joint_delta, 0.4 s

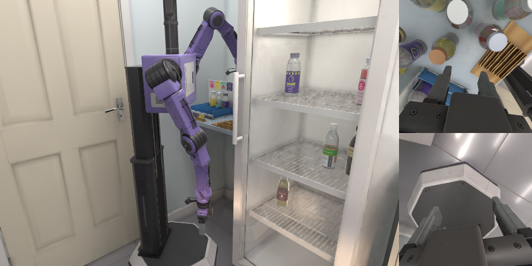R joints 28 -3 38 35 48 28 -93, 199 -90 469, 0 0 -100, 0 -100 0, 94. L joints 154 -8 -40 123 45 -52 -62, 362 438 1080, -1 1 -100, -30 -95 -1, 50. Torso joints 840. Base. Camera 395 -1203 1341, -17 94 -30, 98 18 -2

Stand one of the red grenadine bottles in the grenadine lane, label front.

R496498501492505498494500 L502474611468490496430500 T501 B500500500
